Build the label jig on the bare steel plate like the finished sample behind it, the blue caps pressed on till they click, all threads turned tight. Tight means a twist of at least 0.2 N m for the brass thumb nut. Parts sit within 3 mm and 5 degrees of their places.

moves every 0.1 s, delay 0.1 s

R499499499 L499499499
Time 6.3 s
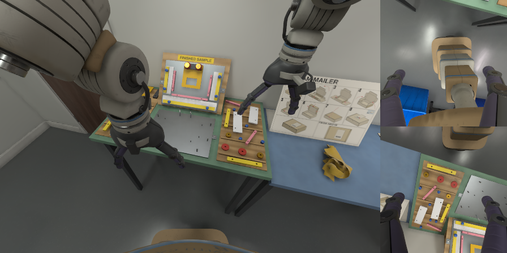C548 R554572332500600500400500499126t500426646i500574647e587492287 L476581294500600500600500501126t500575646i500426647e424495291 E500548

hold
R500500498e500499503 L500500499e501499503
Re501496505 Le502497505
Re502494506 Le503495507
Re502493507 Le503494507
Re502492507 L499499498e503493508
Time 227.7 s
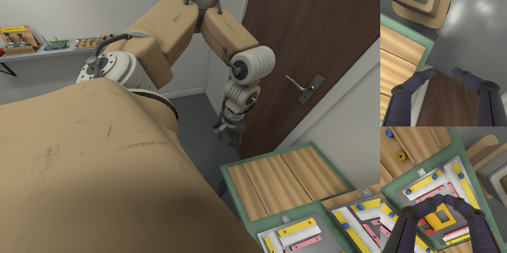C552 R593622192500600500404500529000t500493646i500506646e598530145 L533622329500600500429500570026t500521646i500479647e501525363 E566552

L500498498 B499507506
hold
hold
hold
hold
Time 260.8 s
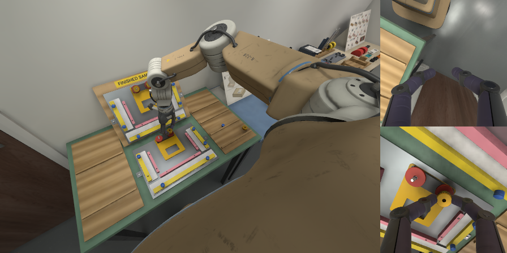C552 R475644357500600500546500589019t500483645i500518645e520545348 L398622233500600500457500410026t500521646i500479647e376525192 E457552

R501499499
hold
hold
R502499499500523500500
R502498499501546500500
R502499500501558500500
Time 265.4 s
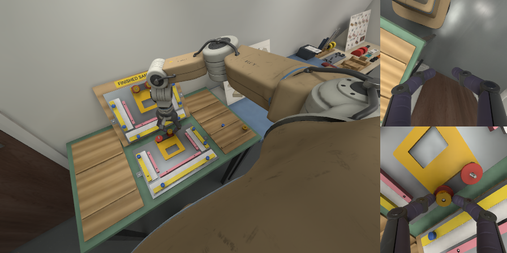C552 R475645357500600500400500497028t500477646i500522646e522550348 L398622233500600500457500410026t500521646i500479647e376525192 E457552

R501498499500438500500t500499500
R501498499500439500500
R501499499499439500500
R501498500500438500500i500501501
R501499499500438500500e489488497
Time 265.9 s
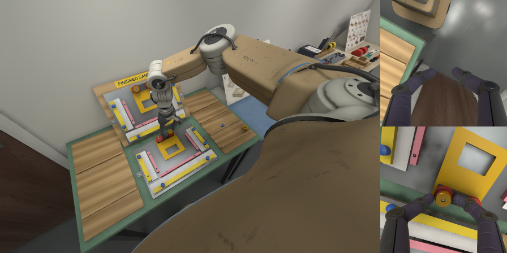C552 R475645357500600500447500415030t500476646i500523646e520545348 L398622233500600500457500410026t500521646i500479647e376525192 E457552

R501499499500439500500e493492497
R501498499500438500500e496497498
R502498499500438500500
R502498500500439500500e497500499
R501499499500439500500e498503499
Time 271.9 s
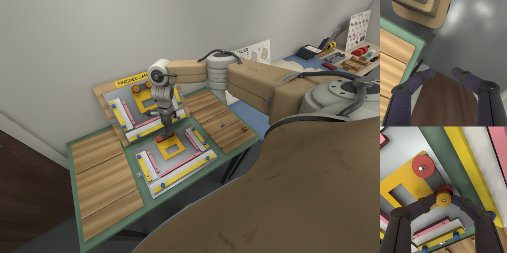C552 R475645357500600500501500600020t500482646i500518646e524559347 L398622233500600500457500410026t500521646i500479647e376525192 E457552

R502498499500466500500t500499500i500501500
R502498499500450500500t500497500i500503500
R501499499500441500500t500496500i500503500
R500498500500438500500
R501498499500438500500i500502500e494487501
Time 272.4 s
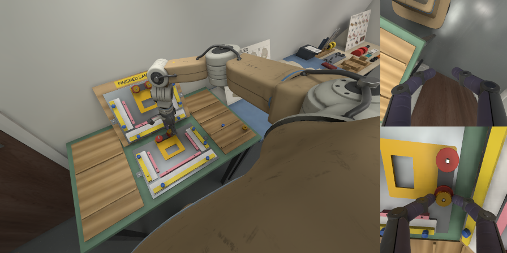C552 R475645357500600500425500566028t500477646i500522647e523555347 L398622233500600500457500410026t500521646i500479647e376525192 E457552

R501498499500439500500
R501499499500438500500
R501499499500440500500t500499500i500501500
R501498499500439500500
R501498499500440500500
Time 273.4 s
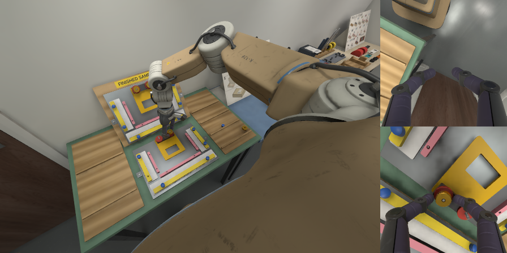C552 R475646357500600500478500402031t500476646i500524647e520545348 L398622233500600500457500410026t500521646i500479647e376525192 E457552

R502498499500439500500e496495498
R501498499500439500500e497500499
R501499500500440500500e497503499
R501499500500438500500
R502499499500439500500e497501499
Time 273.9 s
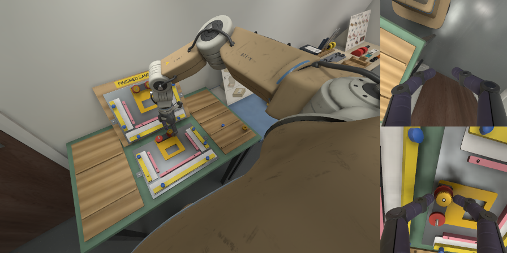C552 R475646357500600500583500444031t500476646i500524647e518541347 L398622233500600500457500410026t500521646i500479647e376525192 E457552

R501498499500439500500e499503499
R502499499501440500500e499504500
R501498499500440500500e498503499
R501498499500439500500e498502499
R501499499500438500500
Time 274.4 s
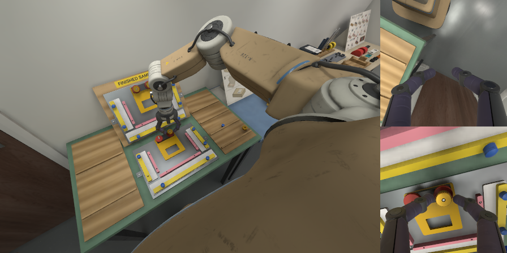C552 R475645357500600500588500547031t500476646i500524647e518542347 L398622233500600500457500410026t500521646i500479647e376525192 E457552

R501499500500438500500e497500498
R501498500500438500500
R502499499500443500500
R501498499500463501500
hold
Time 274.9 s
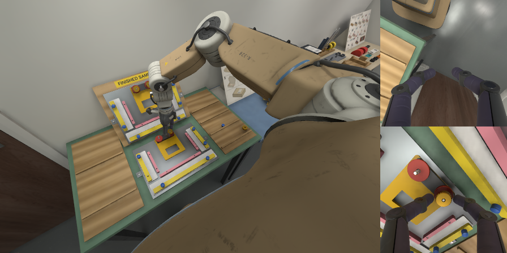C552 R475645357500600500511500599031t500476646i500524647e517539347 L398622233500600500457500410026t500521646i500479647e376525192 E457552

R501499499500498500500
hold
hold
R502499500500502500500t500505500i500495500
R502499500500504500500
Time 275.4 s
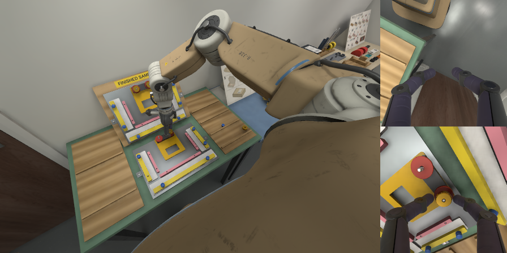C552 R475645357500600500510500600030t500476646i500523647e517539347 L398622233500600500457500410026t500521646i500479647e376525192 E457552

R502498499500507500500t500505500i500495500
R501498499500514500500i500495500
R501499499500532500500t500503499i500495499
R501499500500550500500t500509497i500486495
R501499500500558500500t500515494i500478490
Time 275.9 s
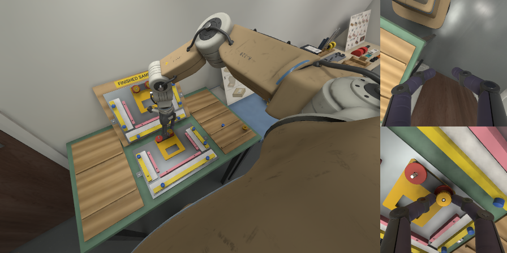C552 R475645357500600500543500590023t500480646i500519647e518540347 L398622233500600500457500410026t500521646i500479647e376525192 E457552

R501499499500560500500t500517493i500476489
R501498499500562500500t500517493i500476489
R501498499500562500500
R501498500501562500500
R501498500501561500500
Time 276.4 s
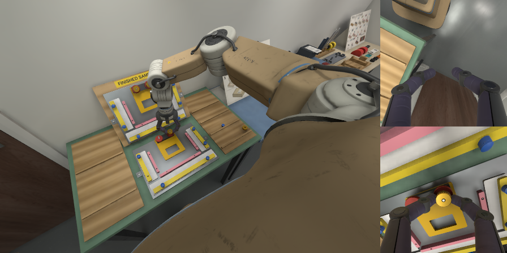C552 R475645357500600500600500494020t500482646i500518646e521548348 L398622233500600500457500410026t500521646i500479647e376525192 E457552

R501498499500561500500
R501498499500561500500
R502498499500561500500
R502498499500561500500
R502498499500562500500
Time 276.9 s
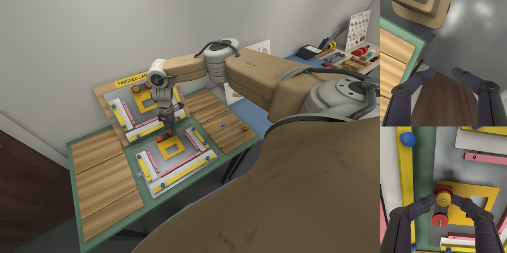C552 R475645357500600500551500414020t500482646i500518646e523553348 L398622233500600500457500410026t500521646i500479647e376525192 E457552

R502498499500562500500e498504498
R502498499500561500500e496498499
R501498499500560500500
R501498499500561500500e496500499
R502498499500562500500
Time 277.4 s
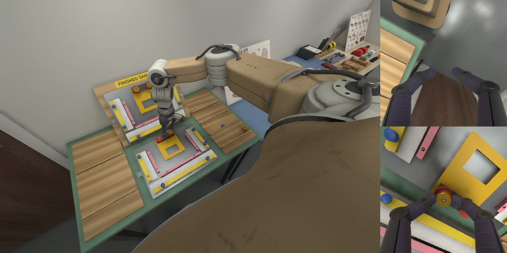C552 R475646357500600500448500415020t500482646i500518646e523555347 L398622233500600500457500410026t500521646i500479647e376525192 E457552

R502498499500563500500e498499499
R502498499500561500500e496498499
R501498499500561500500e496498499
R501498499500561500500e496498499
R501498499500562500500
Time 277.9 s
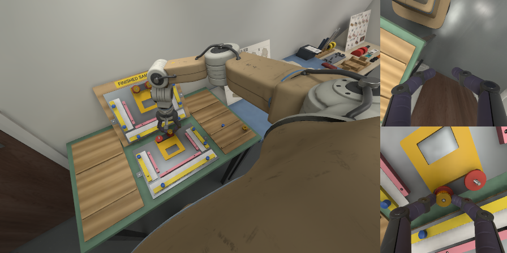C552 R475646357500600500402500519020t500482646i500518646e523555347 L398622233500600500457500410026t500521646i500479647e376525192 E457552

R501498499500562500500e498502498
R501498499500561500500
R501498499500561500500
R501498499500561500500e500507497
R501498499501558500500
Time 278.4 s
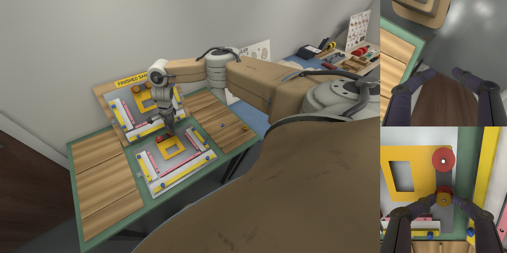C552 R475646357500600500471501596020t500482646i500518646e523558347 L398622233500600500457500410026t500521646i500479647e376525192 E457552

R501498499501537500500
R501498499500516500500
hold
hold
hold
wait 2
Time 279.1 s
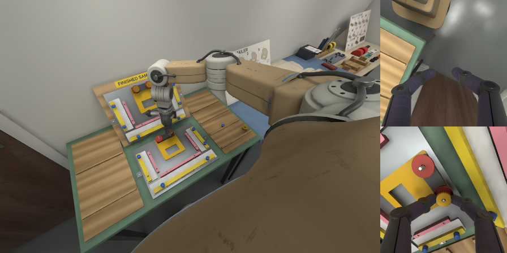C552 R475646357500600500504500600019t500482646i500518646e523559346 L398622233500600500457500410026t500521646i500479647e376525192 E457552

R501497499
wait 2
R501497499500493501500t500512496i500482493
R501497499500483501500t500504499i500494498
R501498499500466500500t500499500i500501500
R501498499500450500500t500497500i500503500
R501498499501442500500t500496500i500504500e495490501
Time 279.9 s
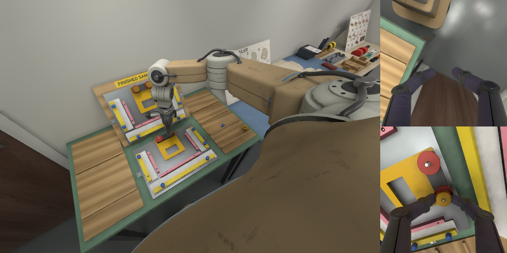C552 R475646357500600500479500598022t500481646i500519647e524558346 L398622233500600500457500410026t500521646i500479647e376525192 E457552

R501498499500439500500
R501498499500438500500
R502499499500438500500
R502499499500438500500t500499500i500501500e494488501
R502499499500438500500
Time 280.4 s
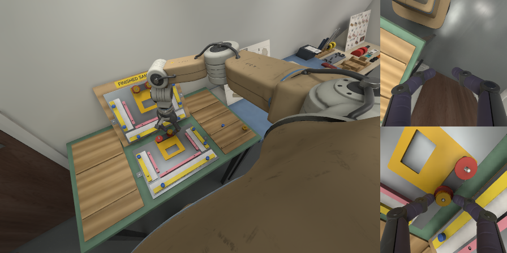C552 R475646357500600500404500529029t500477646i500523647e523554347 L398622233500600500457500410026t500521646i500479647e376525192 E457552

R501498499500438500500
R501498499500440500500
R501498499500438500500
R501498499500439500500
R501499499500440500500e492487497
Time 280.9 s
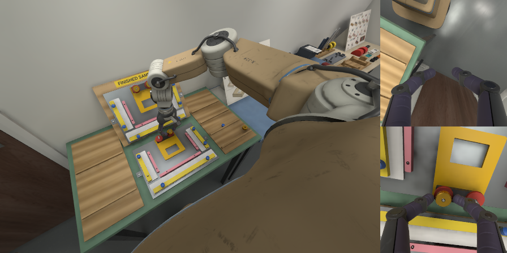C552 R475645357500600500439500421031t500476646i500524647e521546348 L398622233500600500457500410026t500521646i500479647e376525192 E457552

R501499500500440500500
R501498500500439500500
R502498499500439500500
R501498499500438500500e497499498
R501499499500438500500
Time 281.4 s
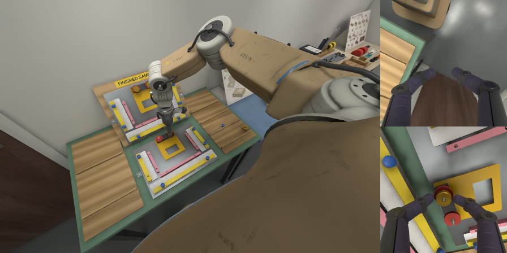C552 R475645357500600500531500405031t500476646i500524647e518541347 L398622233500600500457500410026t500521646i500479647e376525192 E457552

R502499499500438500500e498502499
R501498499500438500500e498503499
R502499500500439500500e499503499
R501499500500438500500e500502498
R501498499500438501500
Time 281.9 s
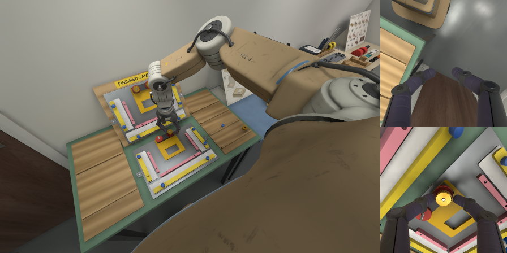C552 R475646357500600500599500483031t500476646i500524647e518542347 L398622233500600500457500410026t500521646i500479647e376525192 E457552

R501499499500438500500e499501498
R501498499500438500500e497502499
R502499499500439500500
R501498499500438500500
R501499499500443500500
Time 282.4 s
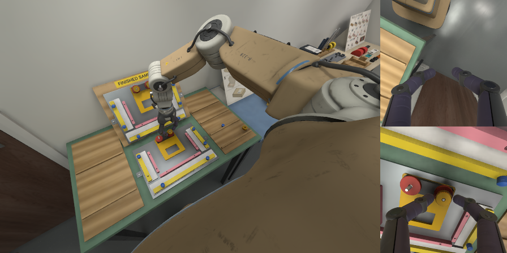C552 R475645357500600500560500580031t500476646i500524647e518541347 L398622233500600500457500410026t500521646i500479647e376525192 E457552

R501499500500463500500
R501499500500484500500
hold
R501498499
Rt500505500i500495500
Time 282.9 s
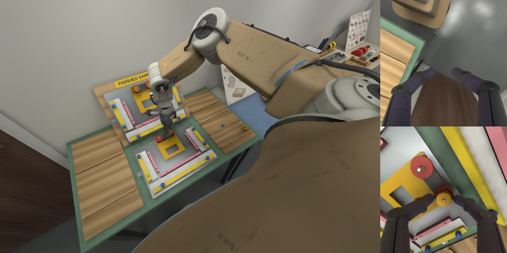C552 R475645357500600500509500600031t500476646i500524647e516538346 L398622233500600500457500410026t500521646i500479647e376525192 E457552

R501498499500502501500
R501499499500504501500t500505500i500495500
R502499499500508500500t500501500i500499500
R502499500500514500500t500506498i500490497
R502499500500532500500t500512495i500481492
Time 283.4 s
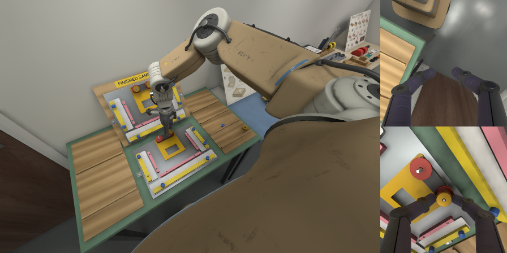C552 R475645357500600500517500599024t500480646i500521647e516538346 L398622233500600500457500410026t500521646i500479647e376525192 E457552

R501499499500548500500t500517493i500476489
R501499499499557500500i500478490
R501499499500559500500t500516494i500477491
R501498499500560500500
R501498499500561500500
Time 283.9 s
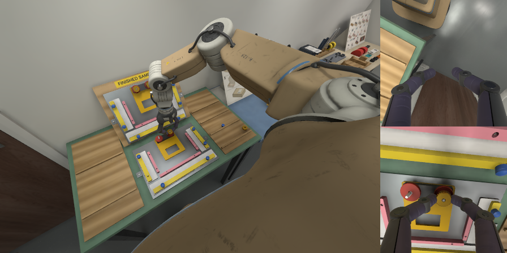C552 R475645357500600500592500539019t500482646i500518646e520544348 L398622233500600500457500410026t500521646i500479647e376525192 E457552

R501499499500560500500i500477490
R501499499500559500500
R501498499500560500500
R501499499500560500500
R501499499500561500500
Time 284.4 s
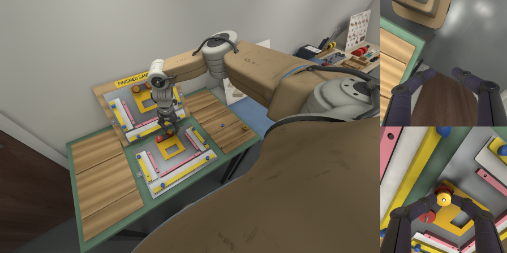C552 R475645357500600500585500448019t500482646i500518646e522549348 L398622233500600500457500410026t500521646i500479647e376525192 E457552

R501498499500561500500
R501499499500560500500
R501499499500560500500
R501498499500559500500e498505498
R501499499500560500500
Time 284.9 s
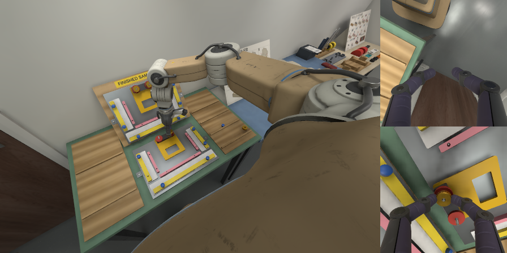C552 R475646357500600500495500400019t500482646i500518646e523555347 L398622233500600500457500410026t500521646i500479647e376525192 E457552

R501499499500559500500e497501498
R501499499500559500500e496497499
R501498499500560500500
R501498499500561500500e497499499
R501499499500560501500
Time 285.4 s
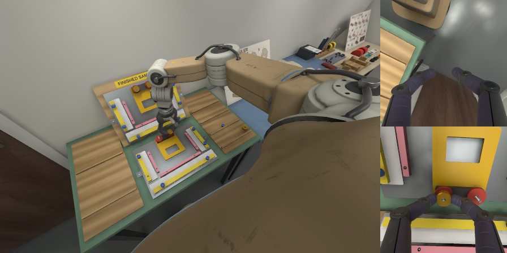C552 R475646357500600500410500456019t500482646i500518646e523555347 L398622233500600500457500410026t500521646i500479647e376525192 E457552

R501498499500560501500e497499500
R501498499499561500500
R501499499499560500500e496499499
R501499499500560500500
R501498499500560500500e498500499
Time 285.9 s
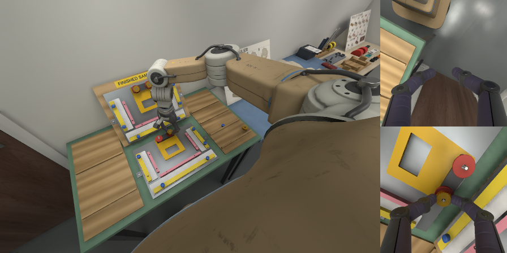C552 R475645357500600500424500564019t500482646i500518646e523556347 L398622233500600500457500410026t500521646i500479647e376525192 E457552

R501499499500561500500
R501498499500557500500
R501498499500536500500
R501499499500515500500
hold
